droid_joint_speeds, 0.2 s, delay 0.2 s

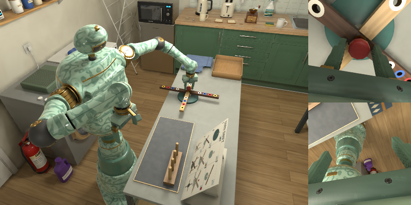R joints 119 48 -93 113 -110 123 -157, 370 -225 442, 0 0 -100, 0 -100 0, 110. L joints 57 82 -90 72 115 -67 135, 307 617 96, -2 1 -100, 77 64 -1, 47. Torso joints 468. Base. Camera 809 -682 1127, -41 64 -65, 86 52 -3

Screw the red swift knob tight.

[0.00, -0.01, 0.00, -0.01, 0.00, 0.00, 0.00, 0.00, 0.00, -0.01, 0.00, -0.02, -0.02, 0.01, -0.01, 1.00, 0.000, 0.000, 0.000, 0.00]
